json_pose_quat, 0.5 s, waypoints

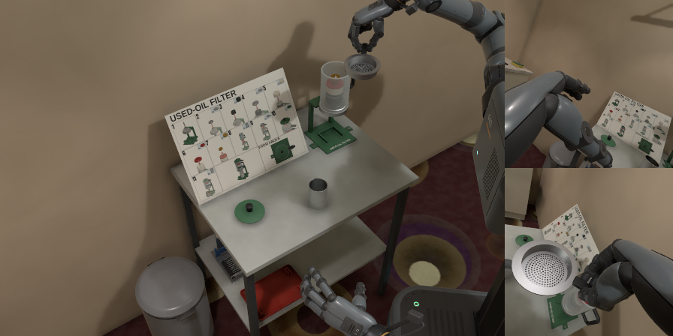R 417 -372 1153, 3 5 -100, 100 -4 2, 9, tips 17 33 123, 25 59 125, 6 59 124, -14 43 56. L 455 295 991, 23 -92 -31, -92 -10 -38, 96, tips 17 13 122, 29 -106 123, 6 -107 125, -18 -107 121. Base. Camera 478 924 1978, 15 -69 -71, -99 -16 -6
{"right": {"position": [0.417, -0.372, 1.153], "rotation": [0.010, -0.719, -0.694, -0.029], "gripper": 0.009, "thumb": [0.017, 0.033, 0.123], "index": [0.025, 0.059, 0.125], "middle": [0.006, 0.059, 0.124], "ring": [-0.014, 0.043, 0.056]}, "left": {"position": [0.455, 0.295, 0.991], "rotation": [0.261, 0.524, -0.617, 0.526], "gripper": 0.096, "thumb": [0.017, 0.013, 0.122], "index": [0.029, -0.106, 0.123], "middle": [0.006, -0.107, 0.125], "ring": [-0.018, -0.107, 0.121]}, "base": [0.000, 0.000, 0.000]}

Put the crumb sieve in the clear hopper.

{"right": {"position": [0.413, -0.444, 1.162], "rotation": [0.006, -0.830, -0.556, -0.032], "gripper": 0.000, "thumb": [0.022, 0.070, 0.104], "index": [0.023, 0.038, 0.115], "middle": [0.006, 0.042, 0.115]}}
